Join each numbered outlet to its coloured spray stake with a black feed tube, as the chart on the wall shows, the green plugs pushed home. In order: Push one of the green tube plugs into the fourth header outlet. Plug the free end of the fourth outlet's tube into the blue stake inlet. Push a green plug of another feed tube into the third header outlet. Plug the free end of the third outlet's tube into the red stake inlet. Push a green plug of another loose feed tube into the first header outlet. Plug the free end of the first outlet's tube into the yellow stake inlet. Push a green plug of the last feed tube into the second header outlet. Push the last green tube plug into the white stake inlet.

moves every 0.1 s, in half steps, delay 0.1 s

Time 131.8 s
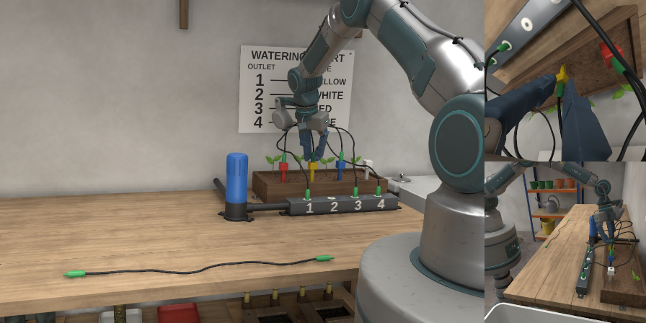C512 R554566568516594529418497557023e563464465

hold
R497488492
R491470484
R487454475498496501500
R487450468493486505500
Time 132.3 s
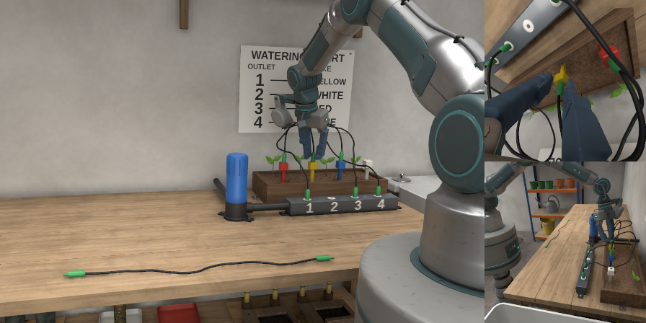C512 R553562566516594529418497557023e563460462

R488450462486476508500
R490452459482470509500
R493456456480468509519
R494460454479468508500
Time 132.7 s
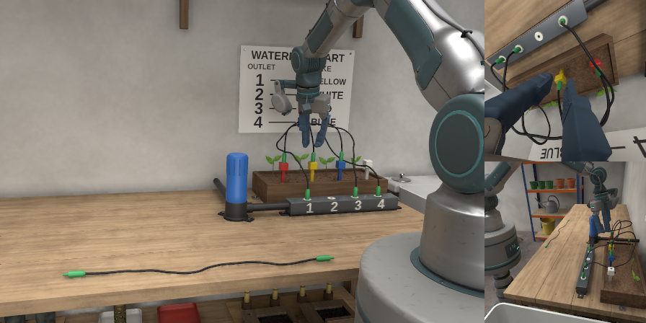C512 R551552558507597522409497542023e566453457

R496464450480468509500
R497468446479468508500
R499474442478468504500
R499482441478466503500
